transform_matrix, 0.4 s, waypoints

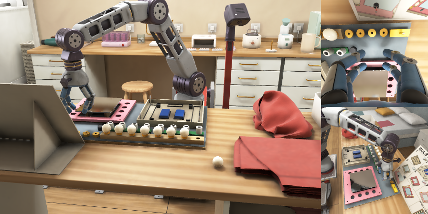R 790 -379 896, 1 1 -100, -1 -100 -1, 40, tips 18 -28 146, 18 27 146, -18 27 146, -18 -28 147. Base. Camera 1786 86 1314, -92 -15 -37, -15 99 -2
matrix: 1.000 -0.012 0.008 0.790 -0.012 -1.000 0.008 -0.379 0.008 -0.008 -1.000 0.896; gripper: 0.040; thumb: 0.018 -0.028 0.146; index: 0.018 0.027 0.146; middle: -0.018 0.027 0.146; ring: -0.018 -0.028 0.147
base: 0.000 0.000 0.000

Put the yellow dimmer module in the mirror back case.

matrix: 1.000 -0.012 0.011 0.826 -0.012 -1.000 0.001 -0.455 0.011 -0.001 -1.000 0.880; middle: -0.018 0.028 0.146
